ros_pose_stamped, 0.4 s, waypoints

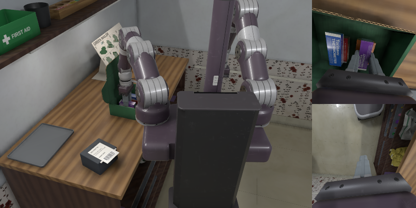R 457 -133 173, 0 0 -100, 1 100 0, 0. L 491 351 48, 0 0 -100, -96 29 0, 29. Base. Camera -746 151 908, 82 2 -57, 3 -100 -1
right_pose: {position: {x: 0.4569, y: -0.1331, z: 0.1726}, orientation: {x: -0.005, y: -1.000, z: 0.002, w: 0.001}}
right_gripper: {position: 0.0000}
left_pose: {position: {x: 0.4913, y: 0.3508, z: 0.0483}, orientation: {x: -0.594, y: 0.805, z: 0.002, w: 0.000}}
left_gripper: {position: 0.0290}
base: {forward: 0.0000, left: 0.0000, turn_left: 0.000}

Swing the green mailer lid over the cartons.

right_pose: {position: {x: 0.4569, y: -0.1331, z: 0.1726}, orientation: {x: -0.005, y: -1.000, z: 0.001, w: 0.000}}
right_gripper: {position: 0.0005}
left_pose: {position: {x: 0.4915, y: 0.3510, z: 0.0637}, orientation: {x: -0.594, y: 0.805, z: 0.002, w: 0.000}}
left_gripper: {position: 0.0430}
base: {forward: 0.0000, left: 0.0001, turn_left: 0.000}
